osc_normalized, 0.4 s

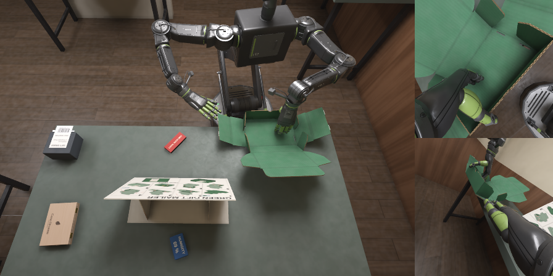R 339 -371 785, 21 25 -95, 63 70 33, 29, tips 55 103 75, 27 143 97, 5 152 104, -18 145 97, -40 124 84. L 472 -17 822, -40 20 -89, -82 37 45, 96, tips 16 8 123, 21 -103 125, 4 -105 125, -13 -105 122, -28 -103 103. Base. Camera 991 -486 1763, -45 9 -89, 18 98 1

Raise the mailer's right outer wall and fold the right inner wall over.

[0.094, 0.242, 0.380, -0.069, 0.049, 0.191, 0.36, 0.000, 0.000, 0.000, 0.000, 0.000, 0.000, -0.001, 0.011, -0.006, 0.000, 0.000, 0.000, 0.000, 0.000, 0.000, 0.000, 0.000, 0.000, 0.000, 0.000, 0.000, -1.00, 0.000, 0.000, 0.000, 0.000, 0.000, 0.000, 0.001, 0.009, 0.006, 0.000, 0.000, 0.000, 0.000, 0.000, 0.000, 0.000, 0.000, 0.000]
